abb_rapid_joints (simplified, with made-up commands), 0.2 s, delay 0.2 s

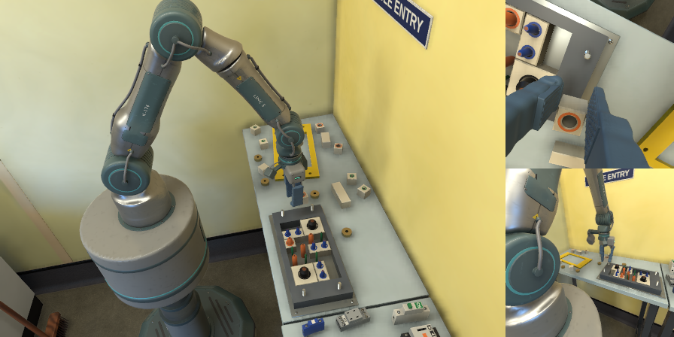R joints 22 26 123 2 30 -11, 442 -159 105, 1 1 -100, 20 98 2, 29. Torso joints 234. Base. Camera 40 -889 973, 27 69 -67, 89 -45 -11
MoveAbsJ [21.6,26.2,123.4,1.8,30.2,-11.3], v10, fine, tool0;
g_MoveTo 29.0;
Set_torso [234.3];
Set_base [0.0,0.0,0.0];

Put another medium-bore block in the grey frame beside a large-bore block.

MoveAbsJ [35.0,24.7,126.5,1.2,29.0,-19.4], v300, fine, tool0;
g_MoveTo 1.1;
Set_base [0.2,0.1,0.0];
